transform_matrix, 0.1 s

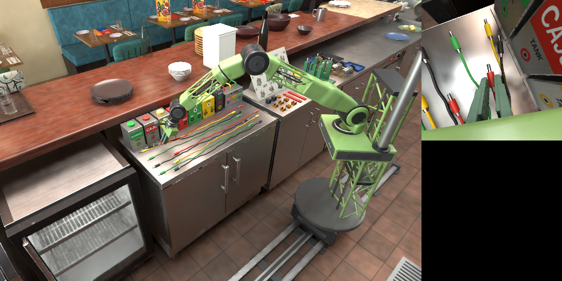R 1134 197 905, 42 8 -91, 54 -82 18, 12. Base. Camera 757 1445 1913, 6 -79 -61, -100 -7 -1
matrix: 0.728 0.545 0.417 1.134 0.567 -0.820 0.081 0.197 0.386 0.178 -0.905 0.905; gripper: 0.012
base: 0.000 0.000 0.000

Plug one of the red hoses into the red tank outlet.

matrix: 0.815 0.402 0.418 1.135 0.431 -0.902 0.028 0.199 0.388 0.158 -0.908 0.910; gripper: 0.000
